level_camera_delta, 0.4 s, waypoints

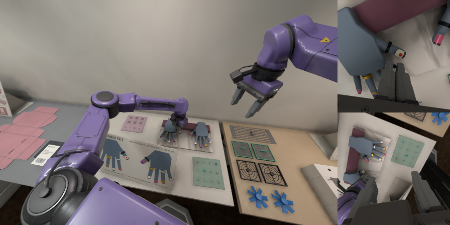R 266 284 293, 0 100 -1, 37 -1 -93, 60. L 59 605 423, -1 100 0, 74 1 -67, 6. Base. Camera 706, 0 73 69, 100 0 0

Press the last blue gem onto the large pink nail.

R500500500 L577511484499516499501 B500500500
